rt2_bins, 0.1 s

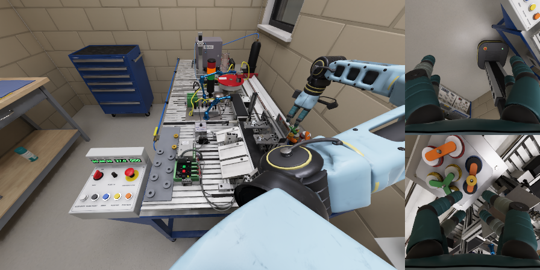R 140 -680 186, 0 -1 -100, 5 100 -1, 29, tips 19 -23 131, 19 23 131, -19 20 130, -19 -20 130. L 379 300 304, 0 0 -100, 0 -100 0, 112, tips 19 66 131, 19 -66 131, -19 -66 131, -19 66 131. Base. Head -46 46. Camera 107 -59 570, 49 -50 -72, -72 -70 0

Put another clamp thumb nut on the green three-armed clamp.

0 138 136 137 128 128 139 178 128 128 128 128 128 128 128 128 128 128 128 128 128 128 128 128 128 128 0 128 128 128 128 128 128 128 128 128 128 128 128 128 128 128 128 128
